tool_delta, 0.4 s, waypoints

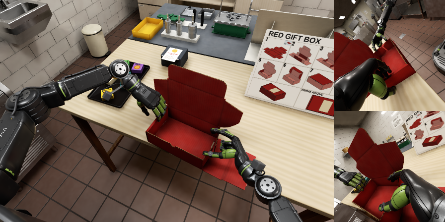R 122 612 353, -86 29 42, 42 -7 91, 78, tips 16 2 126, 24 93 127, 7 95 127, -10 41 66, -22 39 59. L -91 612 484, 10 99 2, -86 7 51, 38, tips 15 -21 124, 20 -78 127, 5 -70 123, -13 -73 122, -27 -75 109. Base. Camera 1549, -4 77 64, 100 5 0

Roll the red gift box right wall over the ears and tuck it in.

R466496464489495510518t499486497i500513498m499511498r500500500l500500500 L501502508497501500504t500500500i501505499m499488506r500500500l500500500 B500500500
